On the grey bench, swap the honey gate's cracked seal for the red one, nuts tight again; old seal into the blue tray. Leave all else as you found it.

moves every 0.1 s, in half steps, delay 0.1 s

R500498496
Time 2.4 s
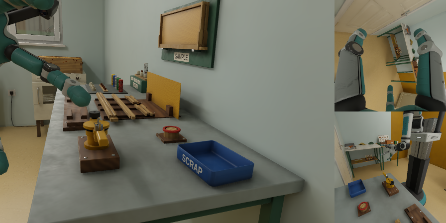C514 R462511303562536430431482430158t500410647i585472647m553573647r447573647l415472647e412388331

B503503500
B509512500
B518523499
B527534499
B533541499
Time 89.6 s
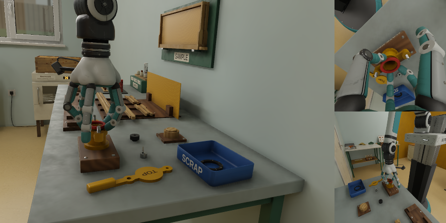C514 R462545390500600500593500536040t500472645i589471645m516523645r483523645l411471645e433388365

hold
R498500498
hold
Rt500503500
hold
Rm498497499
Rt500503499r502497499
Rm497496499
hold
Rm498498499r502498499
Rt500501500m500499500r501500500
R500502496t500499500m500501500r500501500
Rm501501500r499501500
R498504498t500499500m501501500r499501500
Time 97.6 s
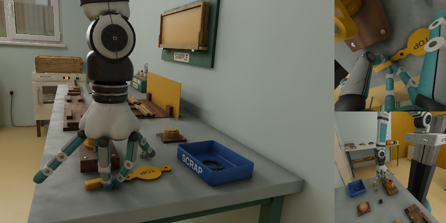C514 R477562358500600500558500419009t500479646i609464632m506506647r494505647l389464631e452401348

R500496498i494502505m487484487r513485486l506502505
R500492498i494502505l506502505
R498486498i494502505l506502505
R498478498i494502504l506502504
R498472498i494502504m487484486l505502504
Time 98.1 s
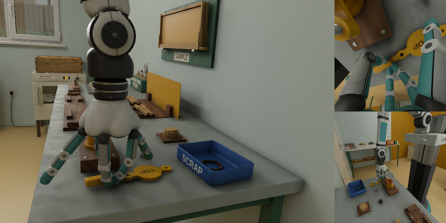C514 R477559359500600500558500419008t500479645i601467639m505506647r494506647l398467639e451398348

R500464498i494502504l503501502
R500456498i494502504l504501502
R498450498l501500500
R498444498
R498438498
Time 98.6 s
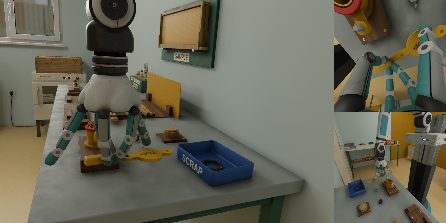C514 R477545359500600500558500419008t500479645i594470644m505506646r494505647l406469644e445388345

R496438502500496500500r513486487
R489450513500476502500
R481464526500448502500
R478482533500420500500
R476496533500398500500
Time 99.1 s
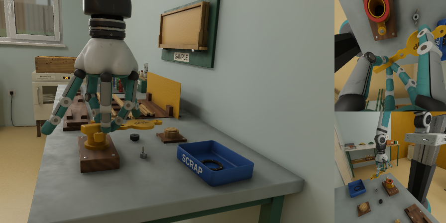C514 R473536365500600500589500455008t500479645i593470644m505506646r494505647l406469644e437379346

R481502528500390500500
R484502522500392500500
R488500515502410500500i500500499m487483485r513487488
R491500509502434500500
R496498502500464500500
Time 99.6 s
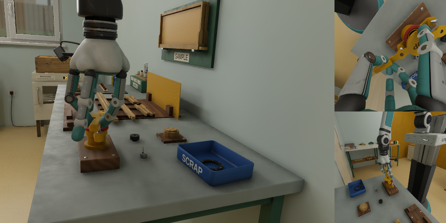C514 R469536370500600500595500531008t500479645i593470644m505506646r494506647l406469644e435379350

R498498498500488500500i497501501
R500498498
hold
hold
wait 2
R504504500504494502500t499520489i499500501m486483485r513488489
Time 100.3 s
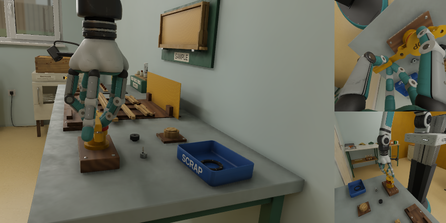C514 R469536370500600500593500536008t500479645i590471644m505506646r494506647l406469644e435379351

R508510501506490503500
R508514501504494504500
R504516502502498502500
R502514500
R500512498
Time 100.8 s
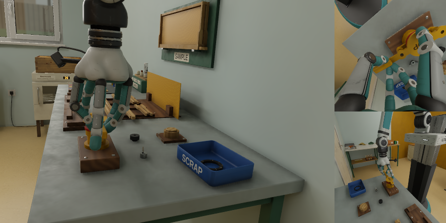C514 R471541371498600503591500540008t500480645i589471645m505506646r494506647l406469644e438383351

R498510498t499519489m486482484
R500508498
hold
hold
hold
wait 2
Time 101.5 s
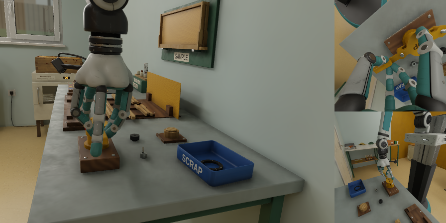C514 R471542371498600503591500540009t500480645i589471645m505506646r494506647l406469644e440385351

Rt499519489r513489490
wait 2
Rt499510495m492490492r507494495l497499498
Rt500499500m500499500r500499500l499500500
Rm500501500r500501500
Rr500501500
Rt500500499m500500499r500501499
Rt500499499i502500499m501501499r500501499
Rt500495500i507498496m503505499r497505499l495498497
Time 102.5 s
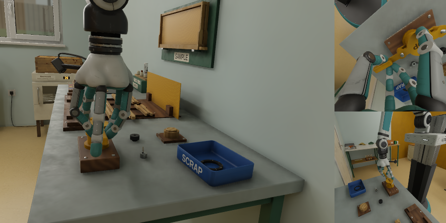C514 R471542371498600503592500540013t500477646i589471645m506508647r492508648l405469643e440385351

Rt500493501i513496492m505507500r496507499l490497493
Rt500495501i515495491m506508500r495509499l488496491
Rt500499501i515495490l493498494
R498490498498500498500t500502500i511496492r498504500l493497494
R498476498496500496500i507498494l492497493
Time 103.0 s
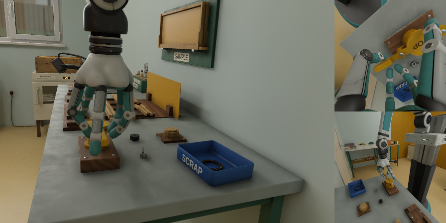C514 R471542371499600502592500540030t500472647i608465634m512516646r487517646l395466635e439384351

R504462504496500496500t500503500i504499496
R514452517t500503500i503499497
R530458535500502500500t500503500i503499497
R546478555500504500500t500503500
R556502570500504500500t500503500
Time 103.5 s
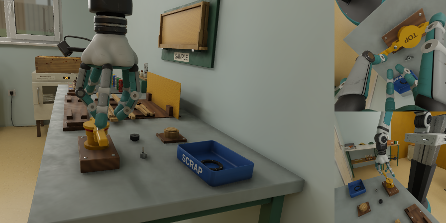C514 R478532379500600500592500539028t500476646i611464631m513517646r487517646l388463630e435381353

R556522572500504500500i503499497
R547542559500504500500
R533562539
R518570520
R507564505
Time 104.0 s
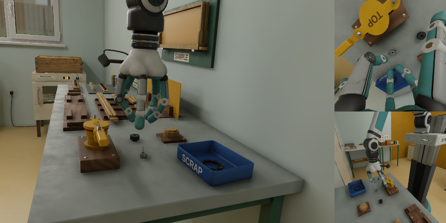C514 R489546393500600499593501537027t500479646i611464631m513517646r487517646l388463630e443397362

R500550500
R498534498
R498520496
hold
hold
